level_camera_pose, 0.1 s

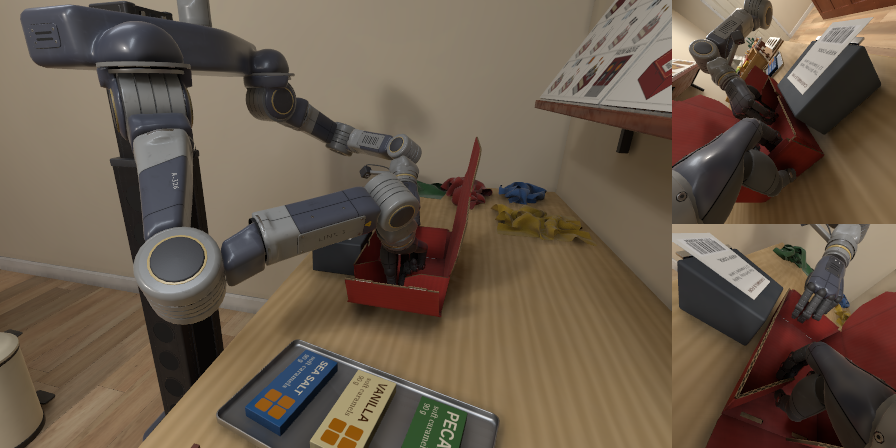R 114 362 650, 2 100 2, 39 -3 92, 15, tips 14 35 122, 23 63 124, 6 66 124, -9 40 65, -21 39 59. L 152 341 817, 15 98 -16, 34 10 94, 8, tips 15 -30 124, 22 -53 122, 5 -53 122, -12 -51 65, -21 -41 51. Base. Camera 378, 0 34 94, 100 1 0
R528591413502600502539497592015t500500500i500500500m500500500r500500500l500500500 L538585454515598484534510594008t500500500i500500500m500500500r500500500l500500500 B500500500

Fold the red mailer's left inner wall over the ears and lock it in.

R528594412501600500538500592024t501493502i501503501m500501501r500500499 L539590456513598482531514594000t504470489i500504498m500503498r501505496
